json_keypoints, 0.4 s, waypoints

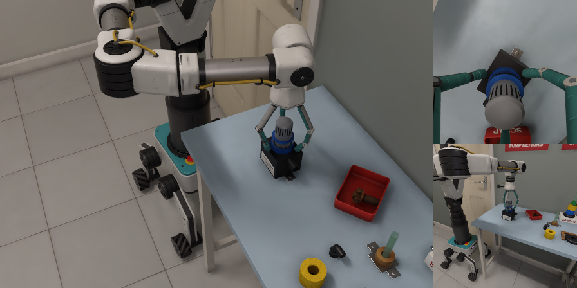R 546 6 87, 0 0 -100, 7 100 0, 68, tips 0 -41 200, 35 19 200, -34 21 200. Camera 1184 -535 976, -60 32 -74, 50 86 -3
{"arm": {"points": [545.0, 5.4, 207.4, 542.6, -38.3, 87.3, 548.5, 49.7, 87.5], "thumb": [0.0, -40.8, 199.5], "index": [35.5, 19.4, 199.5], "middle": [-34.2, 21.2, 199.7]}}

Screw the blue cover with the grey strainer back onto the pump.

{"arm": {"points": [544.6, 4.8, 275.1, 540.8, -54.5, 155.2, 548.3, 64.0, 155.1], "thumb": [0.0, -56.3, 199.8], "index": [48.6, 27.8, 199.6], "middle": [-48.5, 27.9, 199.7]}}
